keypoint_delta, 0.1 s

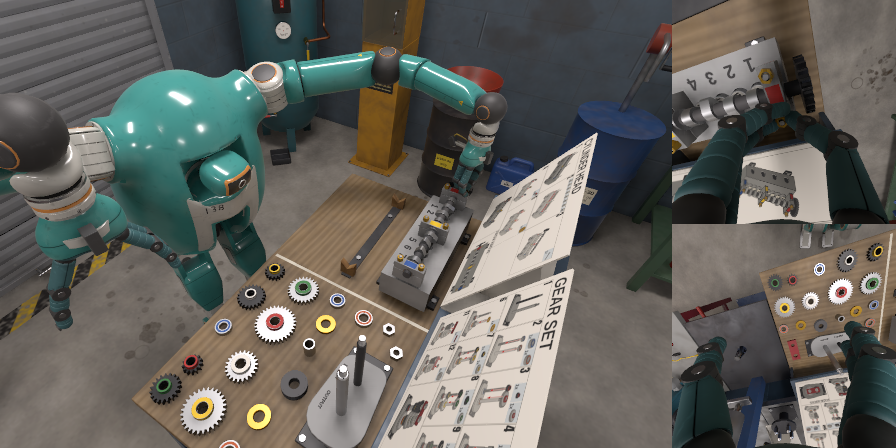R -291 423 315, 0 100 0, 69 0 72, 126, tips 0 -75 146, 12 74 147, -12 74 147. L 361 655 820, -1 100 -1, 78 2 63, 0, tips 0 10 144, 12 -1 143, -12 -13 147. Base. Camera 1629, 1 70 72, 100 -1 0

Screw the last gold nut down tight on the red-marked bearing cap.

R500500500 L501500500506500493498500511t500492497i500501499m500510497 B500500500
